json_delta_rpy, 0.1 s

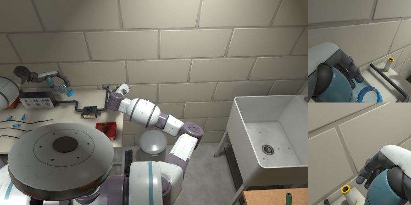R 832 2 154, 56 47 -68, 65 -76 1, 52, tips 21 22 153, 30 95 155, 5 95 154. L 842 333 187, -26 -61 -75, -92 39 0, 41, tips 21 -27 153, 29 -91 154, 6 -87 153. Base. Camera -195 -202 1205, 66 -3 -75, -4 -100 0

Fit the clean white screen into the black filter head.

{"right": {"position": {"x": 18.0, "y": -4.5, "z": -4.9}, "rotation": {"roll": 0.3, "pitch": -0.5, "yaw": -1.5}}, "left": {"grip": 0.22}}
